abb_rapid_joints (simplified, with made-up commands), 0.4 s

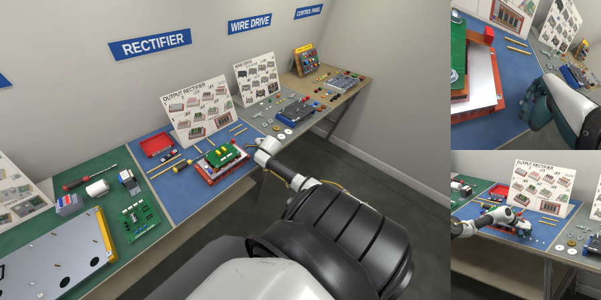R joints -8 44 85 12 -47 52, 400 -568 9, 6 -5 -100, 77 -63 8, 1, tips 18 34 106, 19 57 108, 7 44 66, -10 42 59, -21 40 53. Torso joints 447. Base. Head -39 48. Camera 51 -56 698, 52 -42 -75, -63 -77 0
MoveAbsJ [-8.4,43.6,85.2,11.7,-47.3,51.8], v10, fine, tool0;
g_MoveTo 1.0;
Set_thumb [17.7,34.5,105.9];
Set_index [18.8,56.7,108.2];
Set_middle [6.7,44.3,66.2];
Set_ring [-9.7,41.8,58.6];
Set_little [-21.4,40.4,53.0];
Set_torso [447.3];
Set_base [0.0,0.0,0.0];
Set_head [-39.3,48.0];

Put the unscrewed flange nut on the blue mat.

MoveAbsJ [-7.8,42.5,83.9,11.0,-46.4,51.1], v20, fine, tool0;
g_MoveTo 0.0;
Set_thumb [17.9,37.4,104.6];
Set_index [19.5,52.6,105.9];
Set_middle [6.7,44.4,66.2];
Set_ring [-9.8,42.0,58.6];
Set_little [-21.1,40.4,53.0];
